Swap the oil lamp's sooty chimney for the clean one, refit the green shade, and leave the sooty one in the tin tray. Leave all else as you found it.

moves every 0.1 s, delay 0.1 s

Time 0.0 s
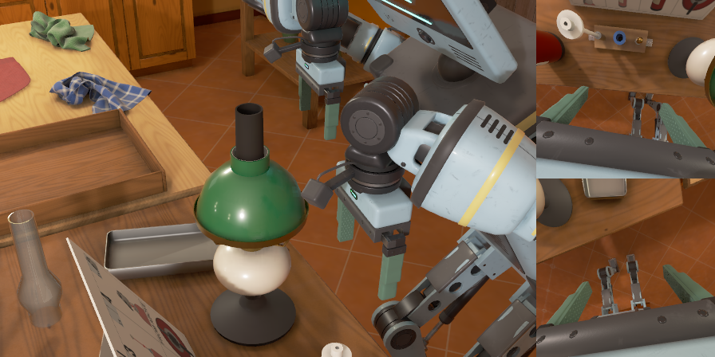C533 R523647522500600500466500594110e501609595 L531642414500600500467500594110e596613383

hold
R500497500e496506497 L500497500e496503499
R500491500e490513491 L500491500e491509497
R500484500e488513487 L500483500e488508497
R501477500500500501500e490508485 L501477500e489499499
R501472500e493502485 L501472500500500501500e494487502
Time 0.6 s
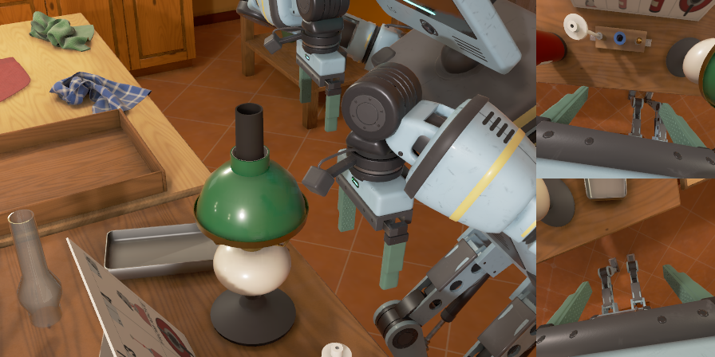C533 R523642523499600500466500594110e497612592 L531636414499600500467500594110e593615382

R501475500e496498488 L501475500e498481502
R500479500e498495491 L500478500e500479502
R500478500e500491493 L499477501e500476503
R500479500e501487495 L500478501e501477503
R500482500e503485499 L500482500e501481502
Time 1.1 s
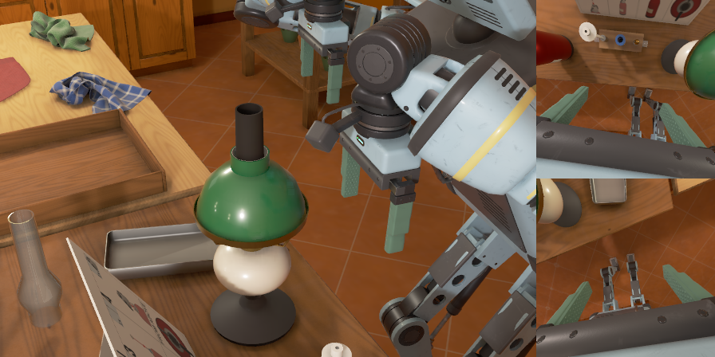C533 R523628523499600500466500594110e496611586 L531622415499600500467500594110e592606383

R500484500e504484502 L500485499e502481502
R499490500500500499500e503487504 L499491499500500499500e502484501
R499498499 L499499500
L499502500
R500501500
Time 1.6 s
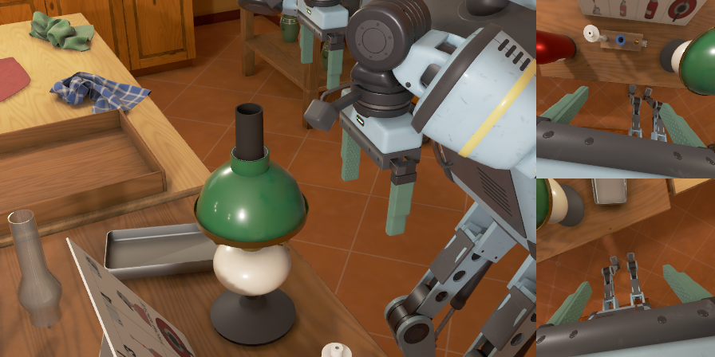C533 R523623522500600500466500594110e497604586 L531618415500600500467500595110e592597384

hold
hold
L498500503500502503500
L495501506501504506500e507498498
R500500500 L493503510501506511500e512496497
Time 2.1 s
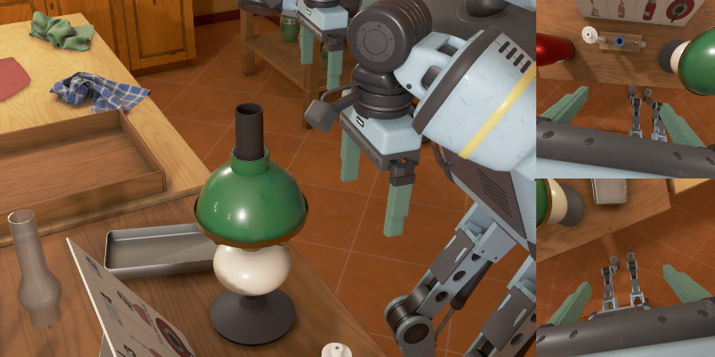C533 R523623522500600500466500594110e497604586 L530618415497600500469499595110e593598383

L491503513501507514500
L490504514502508516500
L489504514502509517500
L490503514502509517500
L490503515502510517500
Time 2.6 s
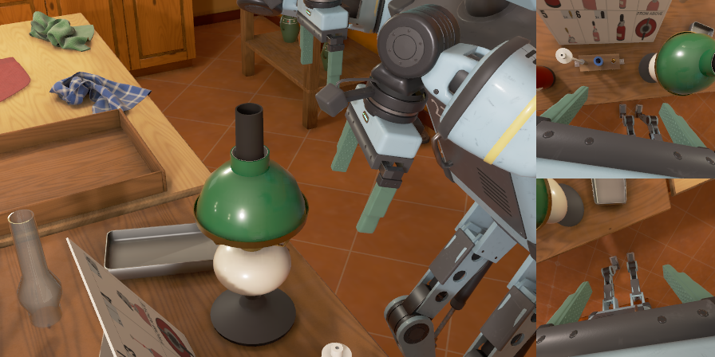C533 R523623522500600500466500594110e497604586 L525620422470595505485490598110e599600381

L490503515502510516500
L490502514502509516500
L490502514502509517500
L491502514502509517500
L492501514502509517500
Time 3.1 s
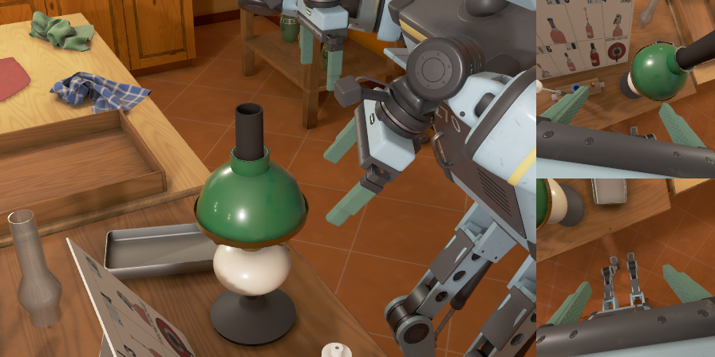C533 R523623522500600500466500594110e497604586 L520622430444582515506486599110e606606378

L492501515502509517500
L492502515502509516500
L491502515502509516500
L492501515502509517500
L492501515502509517500
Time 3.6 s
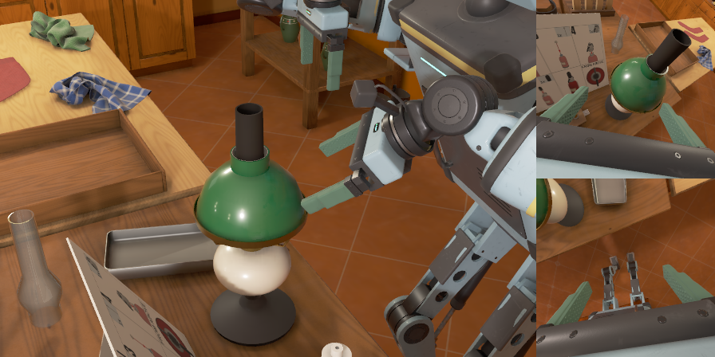C533 R523623522500600500466500594110e497604586 L515623438426561529527488595110e613612376

L492501515502509516500
L493502515502509516500
L493502515501509516500
L493502515501509516500
L495501512502507512500e499504501
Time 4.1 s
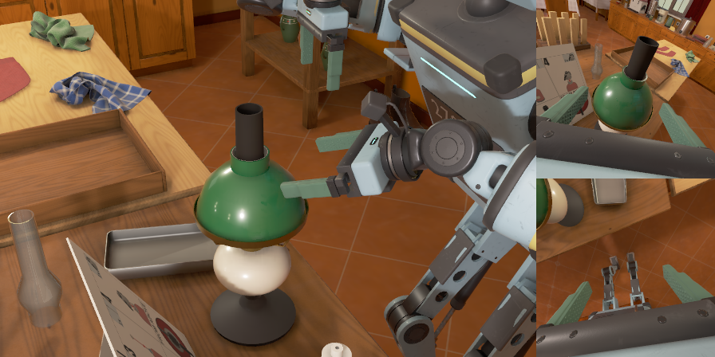C533 R523623522500600500466500594110e497604586 L511623446417536544546496589110e616618376

L497501509501505508500
L498499504500502505500
hold
L500500500
hold
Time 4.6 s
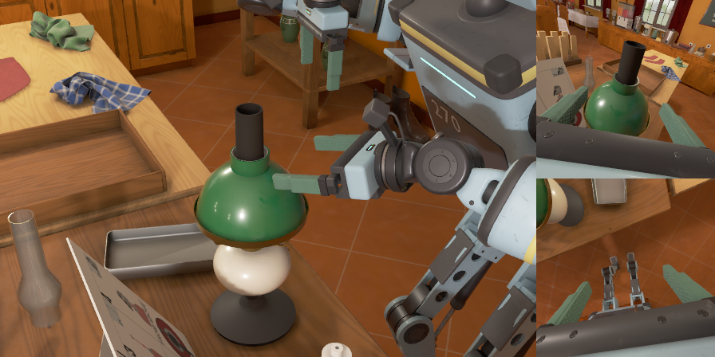C533 R523623522500600500466500594110e497604586 L510623450417526549551501586110e616620376

L499500500500500500474
L494501504
L486502508
L475504514
L466506520
L462509522
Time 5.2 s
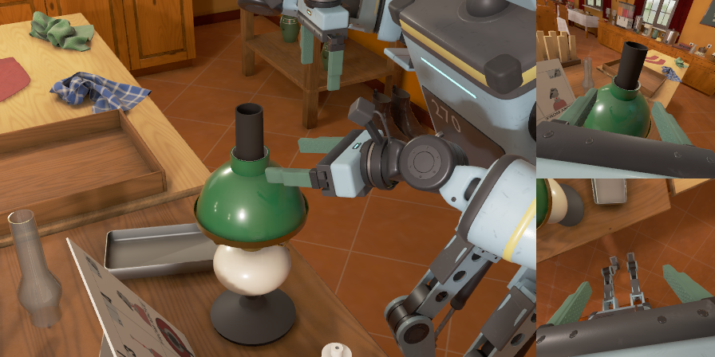C533 R523623522499600500466500594110e497604586 L504624453417526549551501586084e608621377

L463510522
L472509517
L482506511
L492502504
hold
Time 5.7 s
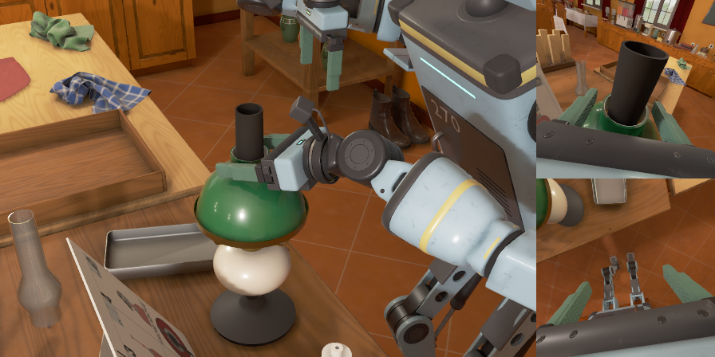C533 R523623522500600500466500594110e497604586 L487629463417526549551501586084e588627383

hold
hold
L500500500500500499468
hold
hold
hold
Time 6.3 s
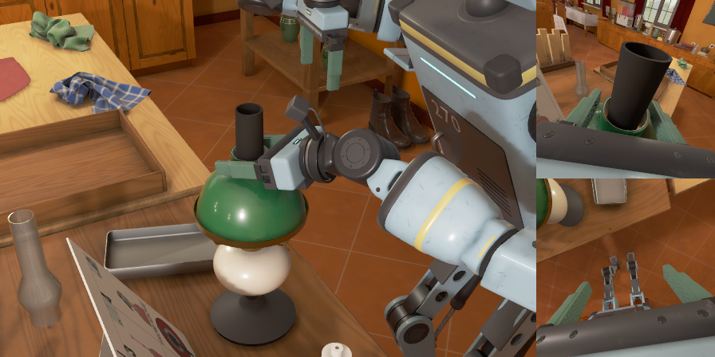C533 R523623522500600500466500594110e497604586 L486629463417526549551500586066e587627383

hold
hold
L500499500500500500494
L500492500e500492499
L500482499e499486499
L499468499e499480499
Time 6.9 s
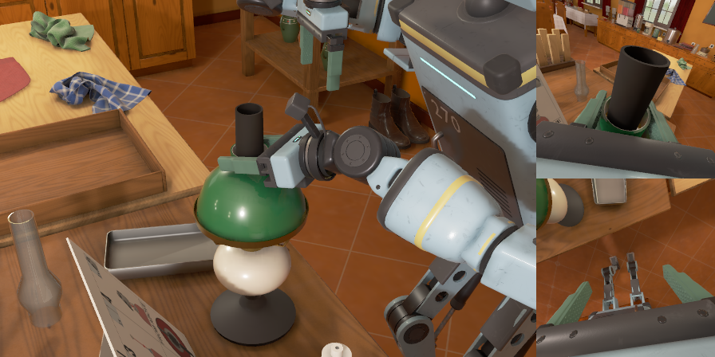C533 R523623522500600500466500594110e497604586 L486627463417527549551500586057e587625383

L500458500e497476501
L500451501e496473502
L500452500e495476503
L500451500500500501500e496474504
R500499499 L500452499
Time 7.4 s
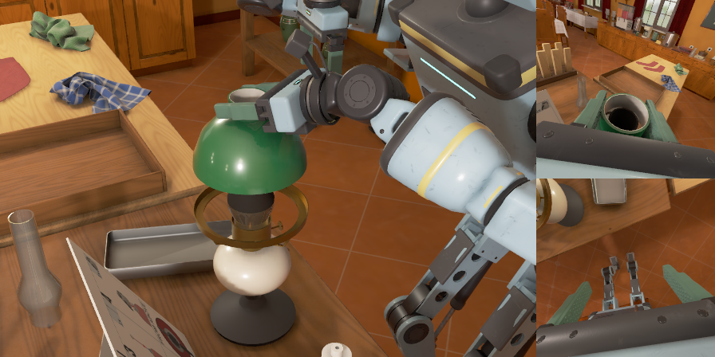C533 R523623522500600500466500594110e497604586 L486604463417527549551500586057e585613384

R496497492499498501500e501493498 L503452497501499501500
R492494483498495503500e503483495 L508455493501497500500
R486489471496491505500e506473491 L518459485500493500500e504488501
R481486461494487507500e509466487 L528465477500489500500e524484493
R478485455494485508500e511464485 L535479470500486500500
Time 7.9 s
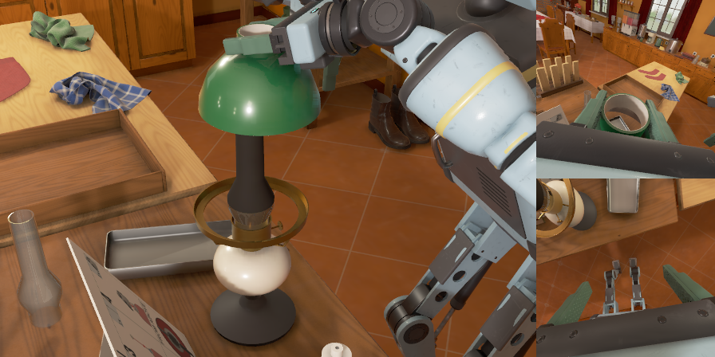C533 R518620513495600496457502590110e498598584 L492581459414527543545500589057e586602385

R478482453493485509500e512467481 L540485466500485501500
R477483453493485509500e509479477 L541492465500484500500
R476483453493485509500e506489473 L541493465500484500500
R477483453493485509500 L540493467500484500500
R478483453493485508500 L539494468500485500500
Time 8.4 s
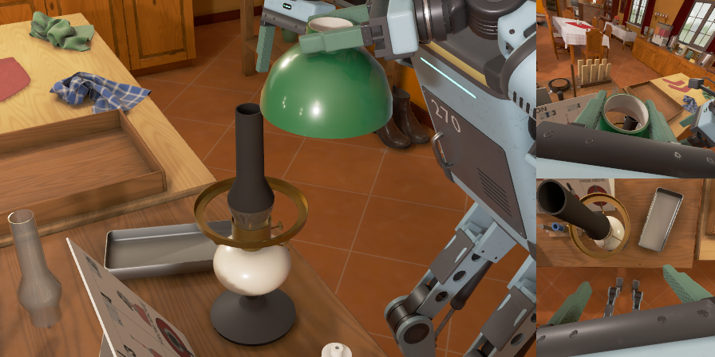C533 R506611488483597481434503575110e503584572 L513574440405525517517500599057e606598380

R479484454493486508500 L530495475500489499500
R479485456493487508500 L520497483500492499500
R483488465495489506500 L509499492
R489492477496492504500
R495496488 L500499500
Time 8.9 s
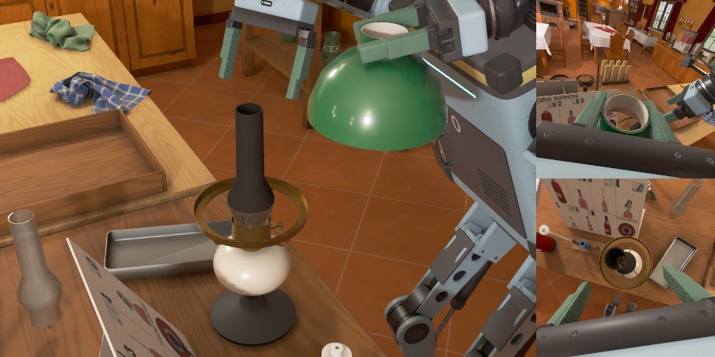C533 R496603466477592467418500557110e506583557 L525572430403526502502500600057e618599378

R498499497499499501500
hold
R500500500
R500501499500500500460
R500505497500500500460
R499511495500500500460
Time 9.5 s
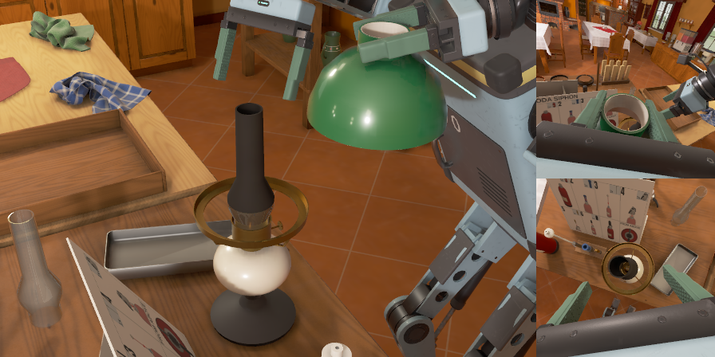C533 R495603464477591465417500555104e507583555 L525572430403526502502500600057e618600378

R498521491500500500466
R496529487
R495533485
R494531487
R495524491
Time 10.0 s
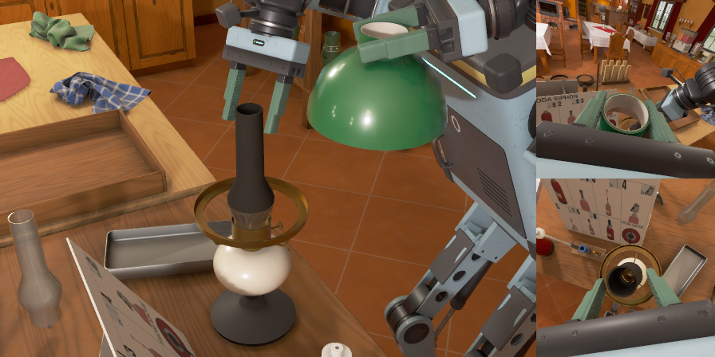C533 R493616458477591465417500555063e505589552 L525572430403526502502500600057e618600378

R496515494
R498507497
hold
hold
hold
R500500500500500500472
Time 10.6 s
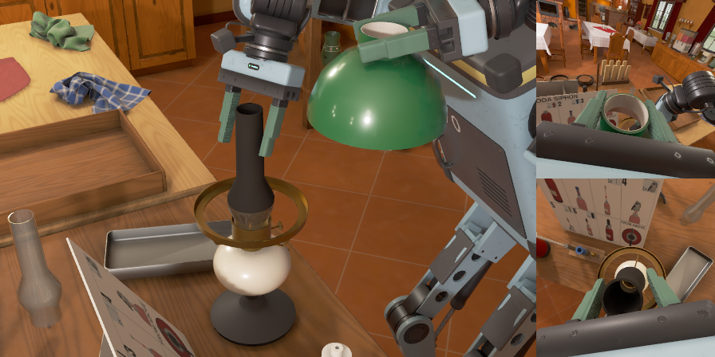C533 R492622456477591465417500555063e505593550 L525572430403526502502500600057e618599378

hold
hold
hold
hold
hold
R500495500500500500494
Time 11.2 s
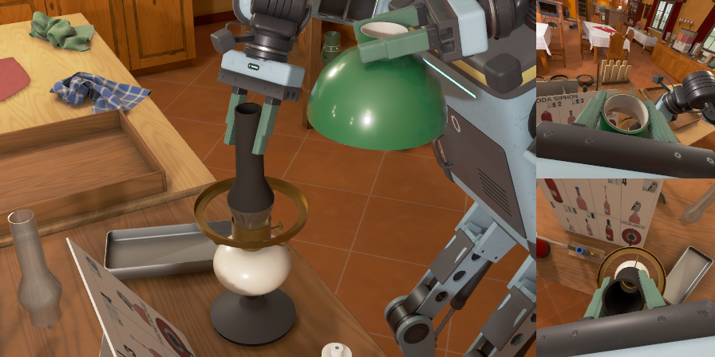C533 R492622456477591465417500555040e505593550 L525572430403526502502500600057e618600378

R500487500
R500474500
R500460500
R494455506500502500500
R484459516500504501500
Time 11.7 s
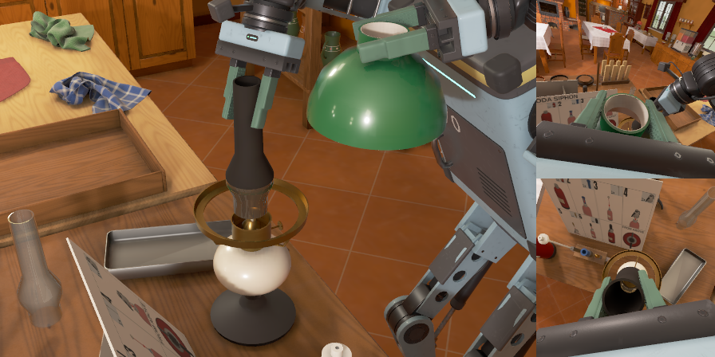C533 R491609456477591465417500555040e507588548 L525572430403526502502500600057e618600378

R473472526500506500500
R464487534500507500500
R461499538500508500500
R461504538500508500500
R461505538500508500500
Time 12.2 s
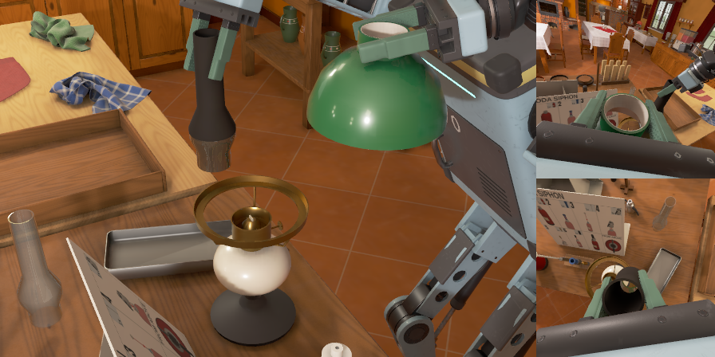C533 R475599472473591468424500565040e507583556 L525572430403526502502500600057e618600378

R461505538500508500500
R461509538500508500500
R464517536501508500500
R468527531501507501500
R476536524500505501500
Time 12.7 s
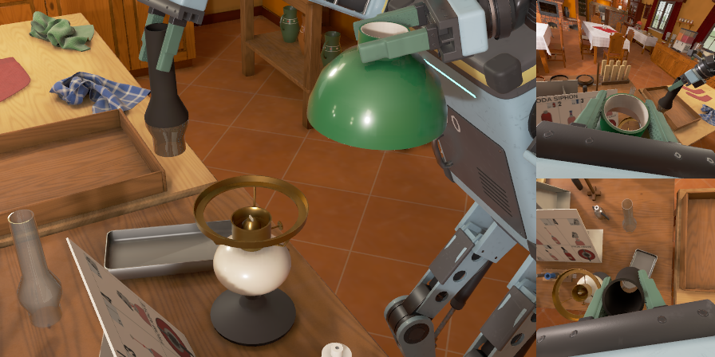C533 R454605492468591473434500576040e502588569 L525572430403526502502500600057e618600378

R484546517500504500500
R491551510
R497553504
R500553501e495523512
R501553500
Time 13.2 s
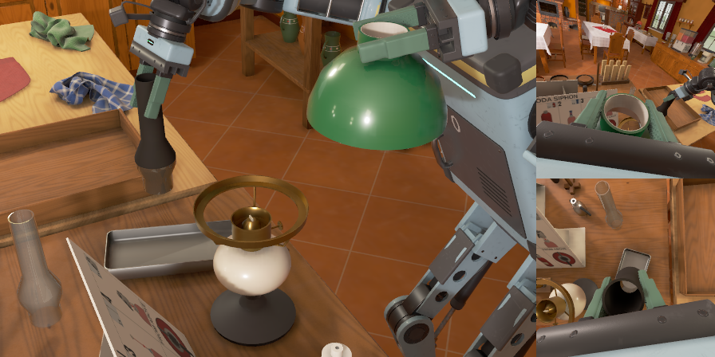C533 R447631498467591474438500579040e497601580 L525572430403526502502500600057e618600378

R501552500
R501545501
R501533500
R501518500
R501508500
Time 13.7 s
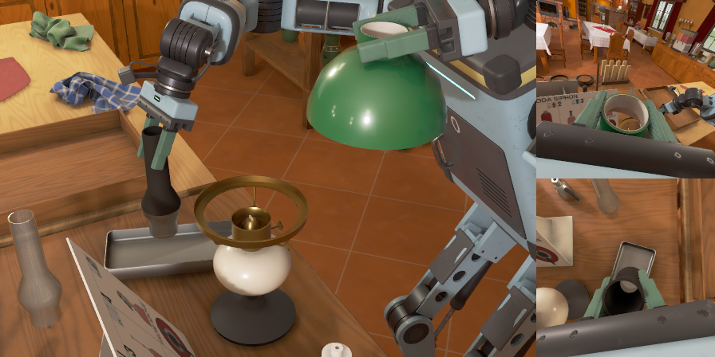C533 R447654498467591474438500579040e496613583 L525572430403526502502500600057e618600378

hold
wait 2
R500502497
R501507494
R501515495
R501520497
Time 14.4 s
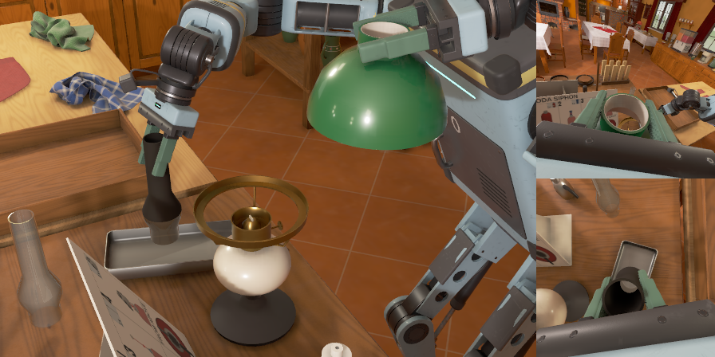C533 R448657497467591474438500579040e495614582 L525572430403526502502500600057e618600378

R501519499
R500515500
R500510500
R501508501
hold
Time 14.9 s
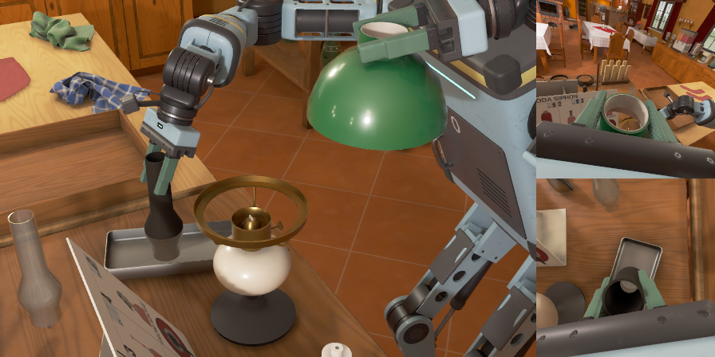C533 R448666496467591474438500579040e495619582 L525572430403526502502500600057e618600378

R500501500
hold
hold
R500501500500500500532
hold
hold
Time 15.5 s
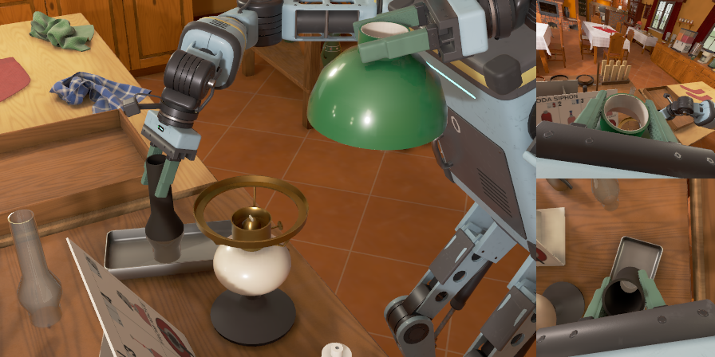C533 R448667496467591474438500579045e495619582 L525572430403526502502500600057e618600378

hold
R500499500
hold
R500498500
R503492502
